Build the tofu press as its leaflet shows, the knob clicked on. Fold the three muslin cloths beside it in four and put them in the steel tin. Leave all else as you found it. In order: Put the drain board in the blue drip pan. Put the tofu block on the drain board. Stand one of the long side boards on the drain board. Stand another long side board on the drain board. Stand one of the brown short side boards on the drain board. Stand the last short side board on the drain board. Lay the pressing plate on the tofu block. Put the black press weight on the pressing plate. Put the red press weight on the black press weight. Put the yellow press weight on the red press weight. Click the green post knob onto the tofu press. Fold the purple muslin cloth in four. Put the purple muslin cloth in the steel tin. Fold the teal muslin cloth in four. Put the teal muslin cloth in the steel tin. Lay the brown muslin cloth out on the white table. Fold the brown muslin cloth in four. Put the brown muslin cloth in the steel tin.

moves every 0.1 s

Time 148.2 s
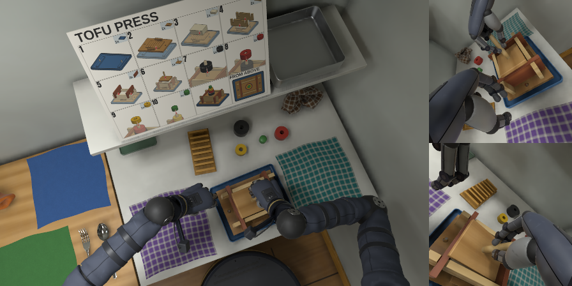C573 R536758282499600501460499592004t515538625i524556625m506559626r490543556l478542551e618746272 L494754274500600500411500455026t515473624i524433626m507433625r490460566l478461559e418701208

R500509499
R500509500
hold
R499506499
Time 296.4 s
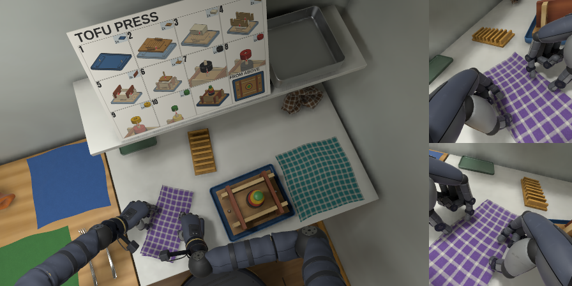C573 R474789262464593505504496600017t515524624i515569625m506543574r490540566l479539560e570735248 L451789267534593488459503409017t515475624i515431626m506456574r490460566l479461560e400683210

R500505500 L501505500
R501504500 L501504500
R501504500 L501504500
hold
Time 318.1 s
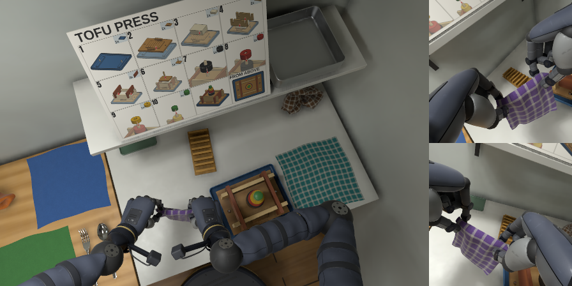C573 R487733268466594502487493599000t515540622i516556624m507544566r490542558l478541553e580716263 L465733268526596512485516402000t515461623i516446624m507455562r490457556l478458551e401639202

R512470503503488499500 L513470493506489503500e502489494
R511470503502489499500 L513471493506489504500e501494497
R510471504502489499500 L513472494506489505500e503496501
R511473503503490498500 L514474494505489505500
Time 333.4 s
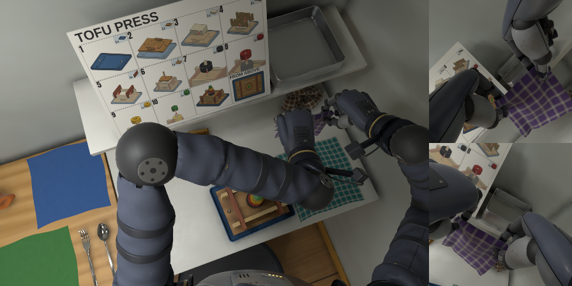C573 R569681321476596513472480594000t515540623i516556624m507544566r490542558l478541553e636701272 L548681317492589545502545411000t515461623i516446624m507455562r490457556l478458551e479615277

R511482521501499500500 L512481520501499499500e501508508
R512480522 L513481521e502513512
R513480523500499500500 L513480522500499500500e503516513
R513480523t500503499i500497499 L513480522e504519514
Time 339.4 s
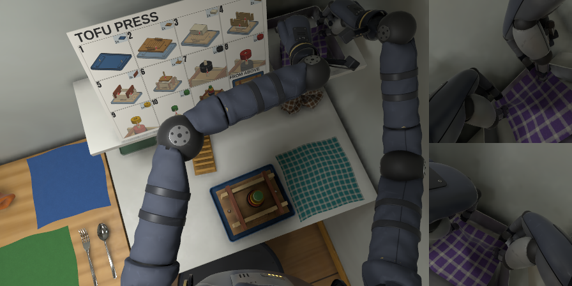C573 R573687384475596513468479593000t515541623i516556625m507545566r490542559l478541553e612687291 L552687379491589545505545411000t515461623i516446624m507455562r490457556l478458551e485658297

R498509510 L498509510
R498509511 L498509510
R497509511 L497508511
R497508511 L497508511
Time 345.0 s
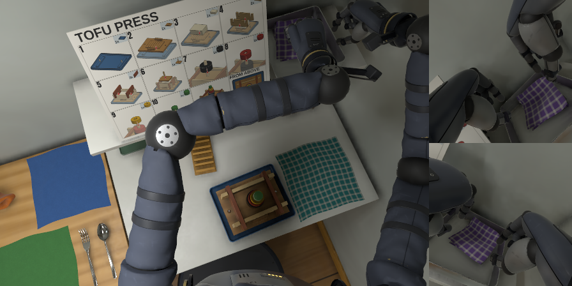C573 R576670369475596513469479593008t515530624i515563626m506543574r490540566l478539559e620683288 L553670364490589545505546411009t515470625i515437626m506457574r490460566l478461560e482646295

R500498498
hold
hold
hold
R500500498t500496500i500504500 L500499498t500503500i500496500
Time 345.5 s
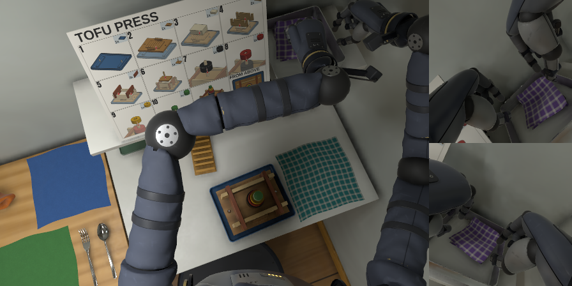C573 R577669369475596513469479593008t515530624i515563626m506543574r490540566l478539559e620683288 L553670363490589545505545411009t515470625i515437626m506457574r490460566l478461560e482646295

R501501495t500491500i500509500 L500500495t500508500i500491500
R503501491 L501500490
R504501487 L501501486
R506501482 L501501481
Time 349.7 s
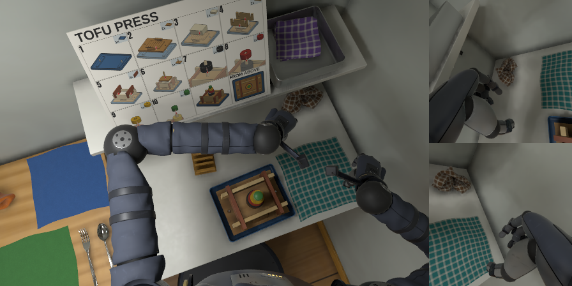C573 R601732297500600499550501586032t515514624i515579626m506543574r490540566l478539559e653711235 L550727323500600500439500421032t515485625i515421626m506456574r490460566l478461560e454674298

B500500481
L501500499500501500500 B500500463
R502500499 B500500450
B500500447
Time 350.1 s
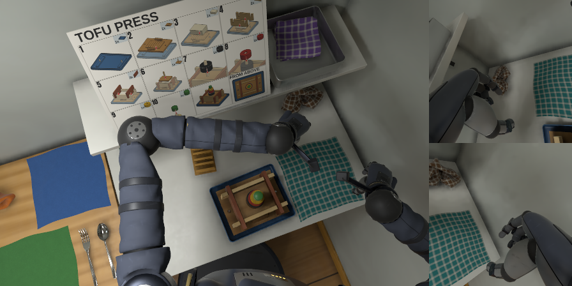C573 R610732290500600499558501581032t515514624i515579626m506543574r490540566l478539559e656711223 L561727321500600500431500428032t515485625i515421626m506456574r490460566l478461560e463674304

R502500499 B500500454
B500500469
R497499500500500499500
R496499501
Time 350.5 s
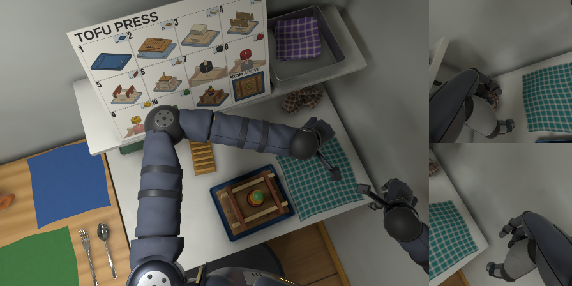C573 R619732281500600500566500575032t515514624i515579626m506543574r490540566l478539559e658711210 L574727316500600500424500435032t515485625i515421626m506456574r490460566l478461560e474674310

hold
L499500501
hold
hold
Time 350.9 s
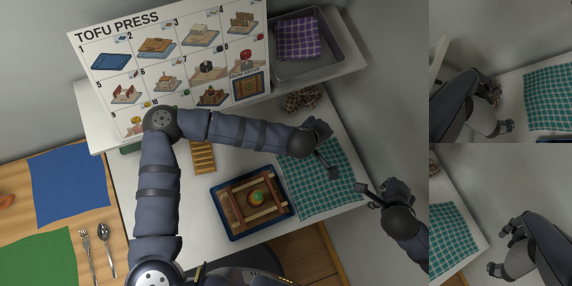C573 R618732281500600500566500576032t515514624i515579626m506543574r490540566l478539559e658711211 L573727317500600500424500434032t515485625i515421626m506456574r490460566l478461560e474674310

hold
hold
R499501500 L500502501
R499504500 L501504501
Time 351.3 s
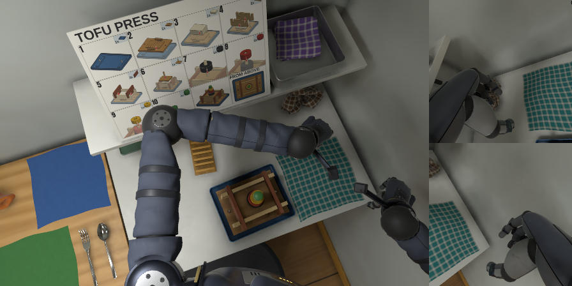C573 R618732281500600500566500576032t515514624i515579626m506543574r490540566l478539559e658711211 L573727317500600500425500434032t515485625i515421626m506456574r490460566l478461560e474674310

R498508500500501500500 L503508502500501500500
R497511500500502500500 L504512503
R496515500500503500500 L505517505500502500500
R495519500500503500500 L506522507
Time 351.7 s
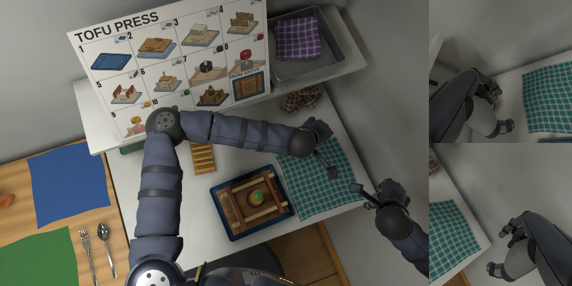C573 R617737281500600500567500574032t515514624i515579626m506543574r490540566l478539559e656714210 L575732318500600500423500436032t515485625i515421626m506456574r490460566l478461560e475677310

R495523500500504500500 L507526508500502500500
R494526500500504500500 L508528509500503499500
R493527500501504500500 L509530509501503499500e508514498
R493528500501505500500 L509531510501503500500
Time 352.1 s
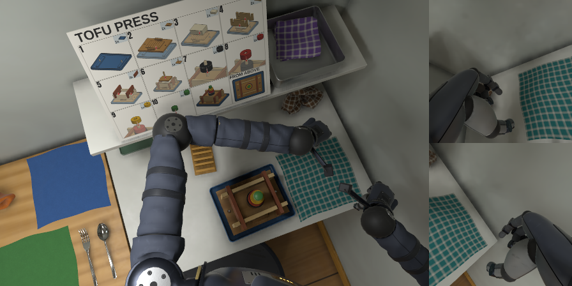C573 R614748281500600500572500570032t515514624i515579626m506543574r490540566l478539559e653719209 L578744322500600500421500439032t515485625i515421626m506456574r490460566l478461560e478684309

R493528500500505500500 L509531510500503500500
R493528500500504500500 L509531509500503499500
R493528500500504499500 L509531510
R493528499500504499500e490511498 L509531509500502499500
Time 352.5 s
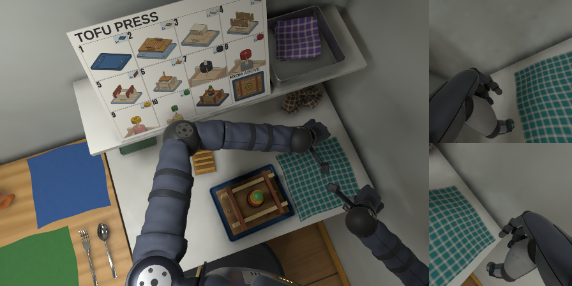C573 R611760281501600500576500565032t515514624i515579626m506543574r490540566l478539559e648726208 L582758326500600500419500442032t515485625i515421626m506456574r490460566l478461560e483691307

R493527500501505500500e491510498 L509531509500503500500
R493527500501505500500 L509531509501503500500
R493527500500504500500 L509530509501503499500
R494526500500503500500 L507528509
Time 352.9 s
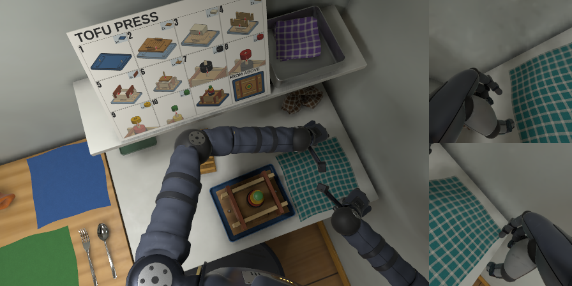C573 R608772281501600500580499559032t515514624i515579626m506543574r490540566l478539559e643731207 L586771330501600500416501446032t515485625i515421626m506456574r490460566l478461560e490698304

R495523500500502500500 L505524507500501500500e514510493
R496519500500502500500 L504520505500501500500e512507494
R497516501 L503516504
R498514500 L502515503
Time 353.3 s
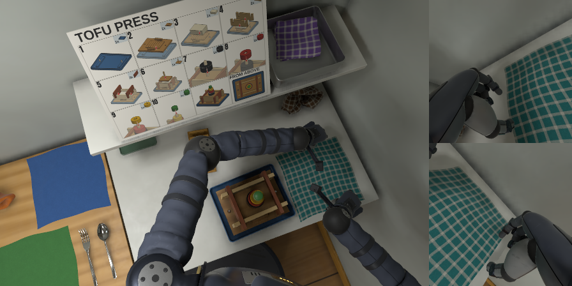C573 R607781282501600500582499557032t515514624i515579626m506543574r490540566l478539559e640734206 L588781333501600500415500447032t515485625i515421626m506456574r490460566l478461560e495702301

R498512500 L501512503
R498510500 L501510502
R498508501 L501508501
R499507501 L500507501
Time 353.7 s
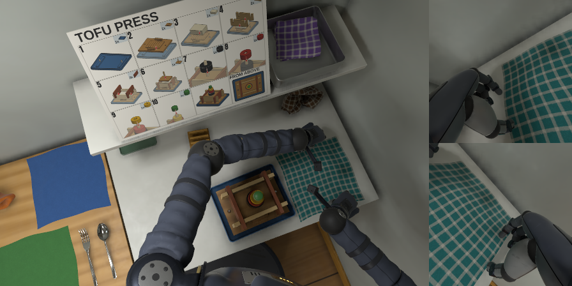C573 R606785282501600500582499557032t515514624i515579626m506543574r490540566l478539559e638735206 L589785334501600500415501447032t515485625i515421626m506456574r490460566l478461560e497705299

R499505500 L500505501
hold
R500500500
L500500500
R500500500
hold
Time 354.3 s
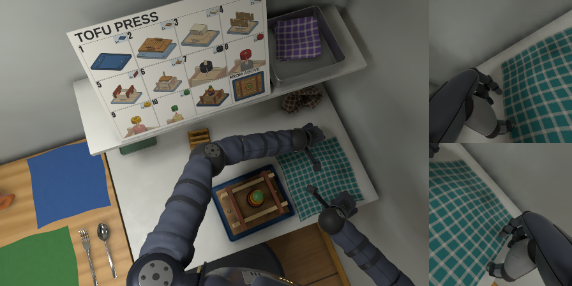C573 R606787282501600500582499557032t515514624i515579626m506543574r490540566l478539559e638735206 L589787334501600500415501447032t515485625i515421626m506456574r490460566l478461560e498706299

hold
R500502500 L500502500
R500504501 L500504500
R500506501 L501505500e501508496
R500506501 L501506500e500510495
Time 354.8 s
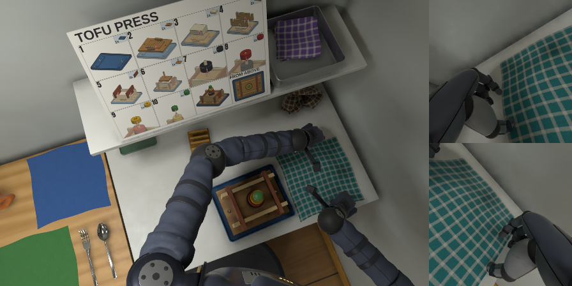C573 R606788282501600500582499557032t515514624i515579626m506543574r490540566l478539559e637736206 L589788334501600500415501447032t515485625i515421626m506456574r490460566l478461560e498708298

R501506500 L500506500e501509495
R501505500 L500506501e501508494
R500505500 L500506501e501508494
R499506501 L500506500e501507495
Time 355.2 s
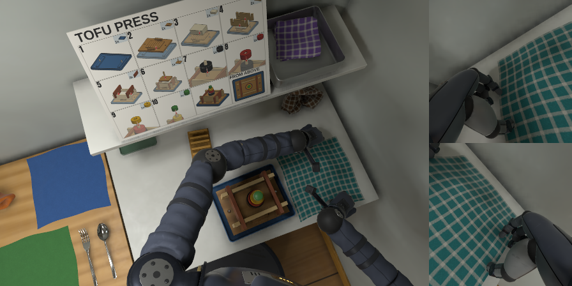C573 R606791282501600500582499557032t515514624i515579626m506543574r490540566l478539559e637736206 L589791334501600500415501447032t515485625i515421626m506456574r490460566l478461560e499711296

R500505501 L500505500e501506496
R500504500 L499505500e500506496
Rt501500500 Li500499500
hold
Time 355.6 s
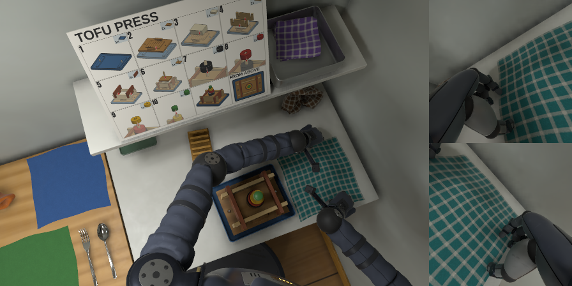C573 R606791283500600500582499557032t514514624i515579626m506543574r490540566l478539559e637736206 L589791334501600500415501447032t515485624i515421626m506456574r490460566l478461560e499713294

hold
Rt502500501 Lt501501500
Rt502503501i500498500 Lt501498500i500503500
Rt501508500i500493499m500500499r500500499 Lt501493499i501507499m500500499
Rt502515498i501485498m500500497r500500497l501500498 Lt501486498i501514498m500500497r500500497l501500497
Rt502520496i502481496 Lt502480497i502518497
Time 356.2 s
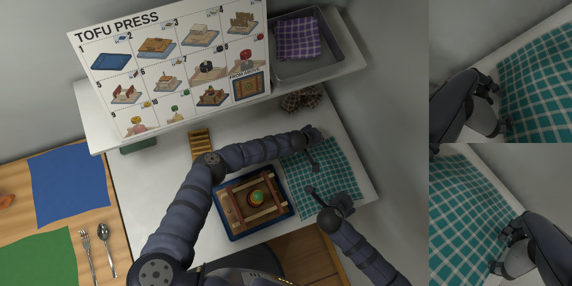C573 R606791282500600500582500557024t514519624i515572625m506543573r490540565l479539559e637736206 L589791334501600500415501447024t515481624i516427625m506456573r490460565l479461559e499713294

Rt502518497i502485497m500500497r500500497l501501497 Lt501480496i501517496m500500497r500500497
Rt500494502i499508502m500500502r500500502l500500502 Lt501487498i501511498m500500497r500500497l501499497
Rt499486503r500500502l500500502 Lt500496500i500503500m500500497
Rt499482503 Lt499503502i499496502m500500497r500500497
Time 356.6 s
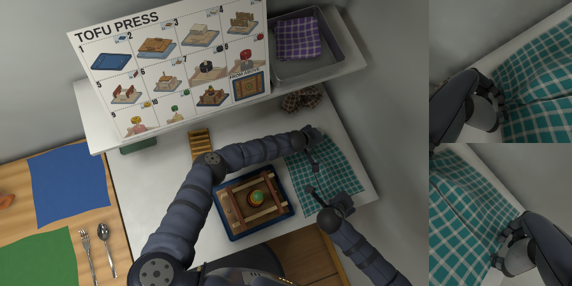C573 R606791283501600501582499557010t516529623i516566624m507543573r490540565l479540559e637736206 L589792334501600500415501447000t516463621i517443622m506456569r490460561l479460555e499713294

Rt499483502i498510501r500500501l500499501 Lt499505502m500500497r500499497l500500498
Rt499485502i498509501m500500501r500500501 Lt499505502i498495502m500500497
R500500501500500500500t500487501i499508500 L500501501i499496502m500499499r500499499l500499499
R500501500i500501500 L500501501i499498502m500500501r500499501l500500501
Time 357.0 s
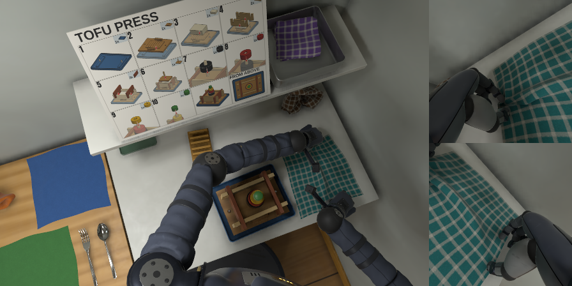C573 R606791283500600501582499557031t515514625i514576625m507543574r490540566l479539560e637736206 L589792334501600500415501447004t515467623i516439624m506456566r490459559l479460553e499713294

Ri500498500 Lt500502501i500499501m500500502
Rt500499500i500497500 Lt500500501m500500502r500500502
R500501500t500501500 Li500499500
Rt500503500 Lm500500501l500500501
Rt500504500 Lm500500501
Rt500505500 Lt500501500m500500502r500500501
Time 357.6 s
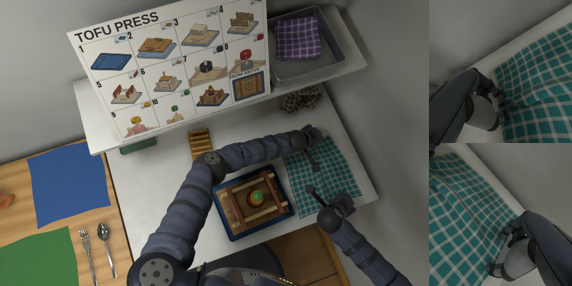C573 R606791283500600501582499557029t515514625i515574625m507543574r490540566l479539560e637736206 L589791335501600500415501447004t516467624i516439624m506456568r490459561l478460555e499713294

Rt500506500 Li499499501m500500502r500501502l501500501
R500503500t500506500 Lt499502501m500500502l501500502
R500504500t500506500 Li499498501m500500502r500500502
R501505500 Li500498500m500500502
Rt500505499 Lt500501500i500499500r500500501l500501501
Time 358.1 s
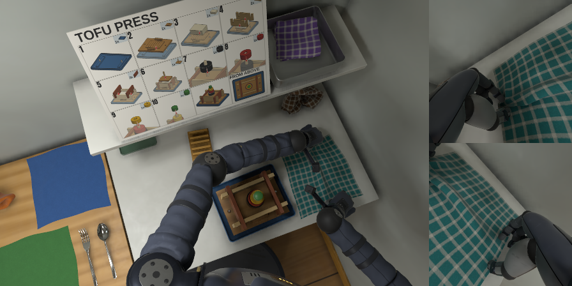C573 R606791283500600501582499557026t514518625i515574625m507543574r490540566l479539560e637736206 L589791334501600500415501447004t515467624i515438625m507456571r490459563l479460557e499713294

Rt500506499 Lm500500501
Rt501504499i501498500 Lm500500501r500500501
Rt501510499i501491499m500500499r500500499l500501499 Ll500500501
Rt502520496i502481496m500500497r500500497l501500498 Lr500500501
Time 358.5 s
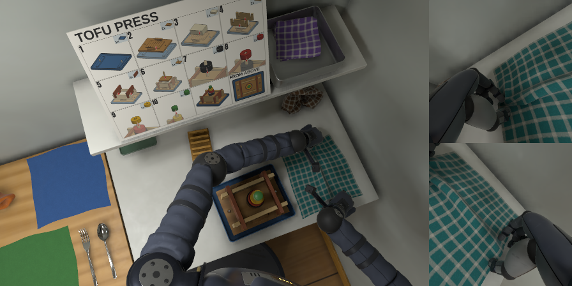C573 R606791283500600501582499557018t515523624i515570625m507543574r490540565l479539559e637736206 L589791334501600500415501447004t515467624i516439625m507457572r490459564l479461558e499713294

Rt503528492i504472491l501500497
Rt503525492i504477492m500500497r500500497l501500497
Rt502516495i502486495m500500497r500500497 Lm500500501
Rt501513496i501489496m500500497r500500497l501500498
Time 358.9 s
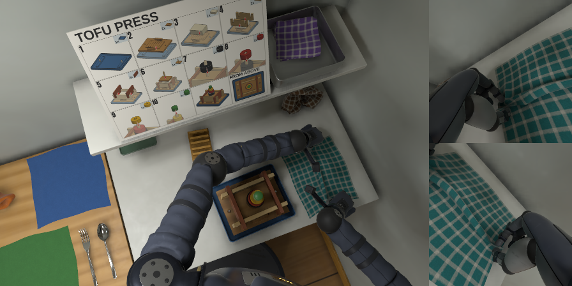C573 R606792283501600501582499557000t516539621i518554622m507543570r490540561l479539556e637736206 L589791335501600500415501447005t516467624i516439625m507457573r490459565l478461559e499713294

Rt500512496i500489496m500500497r500500497l500500498
Rt501509497i501491497m500500497r500500497l500500498
Rt501505499i501495499m500500497l500500498
Rt500501500i500498500m500500497r500501498l500501498
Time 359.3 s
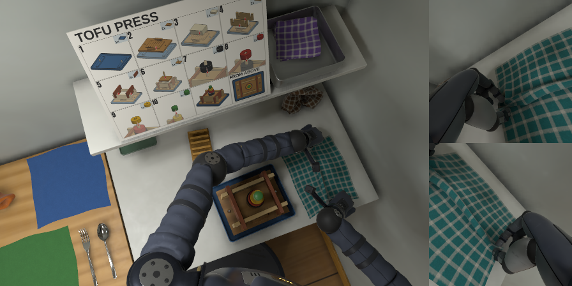C573 R606792283501600501582499557000t516540621i517555623m507544566r491540558l479539553e637736206 L589791335501600500415501447005t515467624i516439625m507457573r490459565l478461559e499713294

Rt500500501i500499501m500500497
Rt500499501i500501501m500501498
Rt500498501i500502501m500501500r499502500l500501500
Rt500503500i500497500 L500502500t500496499i500504499m500500499
R500502500t501506498i501494498 L500501500t500491498i501509498m500500497r500500497l501499498
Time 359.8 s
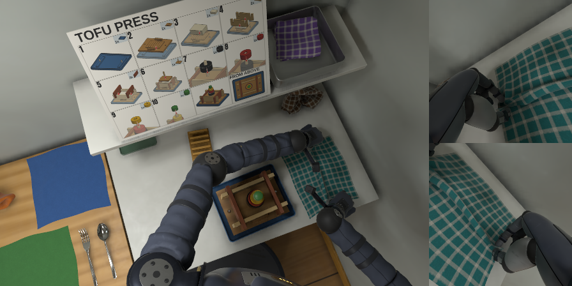C573 R606792283501600501582499557000t516539622i517555623m507544564r490542558l478541552e637736206 L589791335501600500415501447004t515467624i516439625m507457573r490459565l478461559e499713294

Ri501493498m500500499r500501499l500501499 Lt501488497i502511497
Rt501507498 L500500500m500500497l501499497
Ri501493498r500501498 Li501506498m500500497r500500497
Lt501493498m500500497l500500498
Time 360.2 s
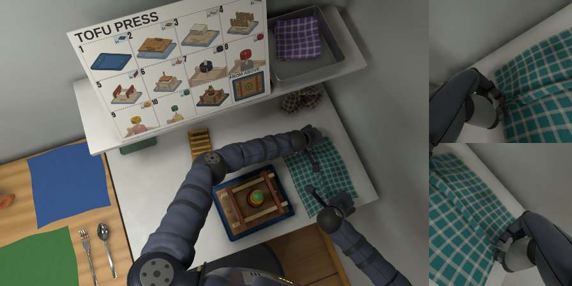C573 R606792283501600501582499557000t516539622i517554624m507545564r490543557l478542552e637736206 L589791334501600500415501447000t516461623i517446623m507456570r490459562l479460556e499713295

Rt501508498m500501499 Lt500493498m500500497r500500497l500500498
Ri501492497 Li501506498m500500497r500500497l500500498
Lt500492498i501507498m500500497l500500498
Lm500500497r499499498l500499498
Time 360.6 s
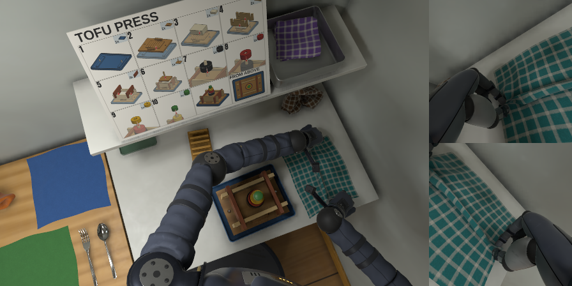C573 R606792283501600501582499557000t516540623i516554624m507545563r490543556l478542551e637736206 L589791334501600500415501447000t516461623i517446624m507456566r491460558l479460553e499713295

Rt501509497 Lm500499498l500499498
Lt500491497i501508497m500499498r500499499
Lr500499499l500499499
L501502501
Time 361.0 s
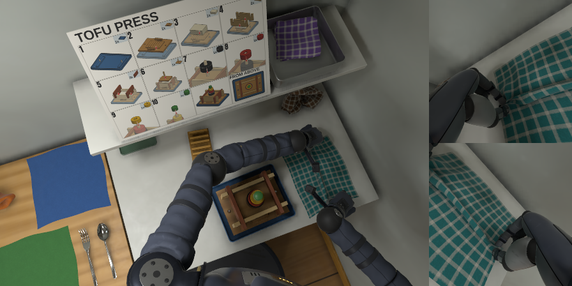C573 R606792283501600501582499557000t515540623i516554624m507545563r490543556l478542551e637736206 L589791334501600500415501447000t516460623i516446624m507455563r490458557l478458551e499713295

Lr500499499
Lr500499499
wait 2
R500500499499499500500 L500499500
R500496499 L500496500
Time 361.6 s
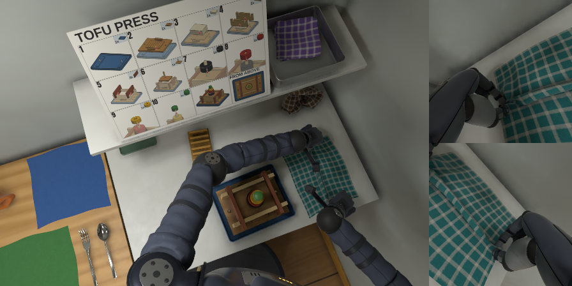C573 R606791283501600501582499558000t515540623i516554624m507545563r490543556l478542551e637736206 L589791335501600500415501447000t516460623i517446624m507455563r490457556l478458551e499713295

R500493500500499500500 L500492500
R500489500500499500500 L500489500500499500500t501491497
R500487499500498500500 L500487500
R500485499 L500486500500499500500
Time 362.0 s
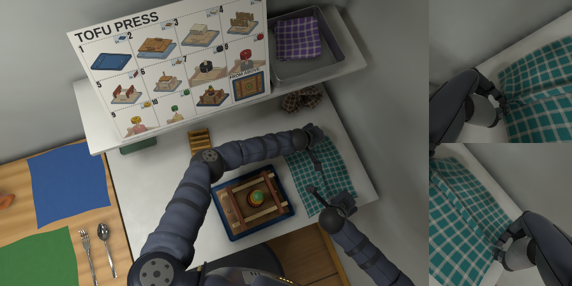C573 R606787283500600500581499559000t515540623i516554624m507545563r490543556l478542551e638735206 L589787335501600500416501446000t516460623i517446624m507455563r490457556l478458551e497712296

R501483499500498500500 L500484500
R500482499500498500500 L500482500500499500500
R500481499500498500500 L500481500
R500480499499498500500 L500480500500499500500
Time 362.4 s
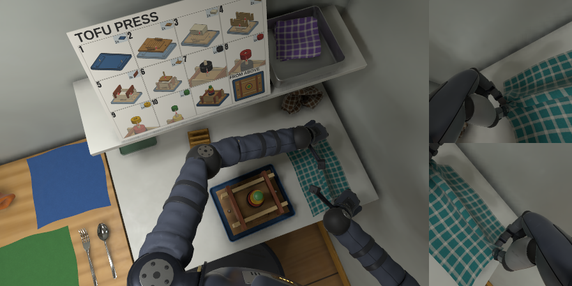C573 R606781282500600501579499561000t515540623i516554624m507545563r490543556l478542551e640733206 L589781335501600500416501445000t516460623i517446624m507455563r490457556l478458551e495709298

R500480499499497500500e508493505 L500480500
R500481499500497500500e508492504 L500481500499499501500
R501481499500498500500 L500481500
R501480499500498500500 L500481499500499500500
